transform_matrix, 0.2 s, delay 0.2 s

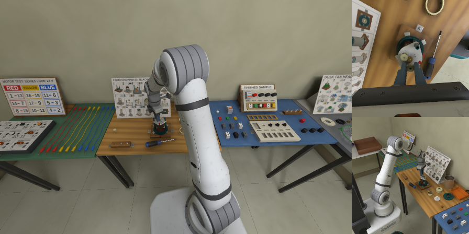R 573 131 140, 0 0 -100, -94 -34 0, 16. Base. Camera 3 133 710, 69 -15 -71, -21 -98 0
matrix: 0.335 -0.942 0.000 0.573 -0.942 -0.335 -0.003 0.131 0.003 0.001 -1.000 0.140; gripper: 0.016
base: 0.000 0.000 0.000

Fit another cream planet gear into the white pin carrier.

matrix: 0.335 -0.942 -0.001 0.573 -0.942 -0.335 -0.003 0.131 0.003 0.002 -1.000 0.136; gripper: 0.000
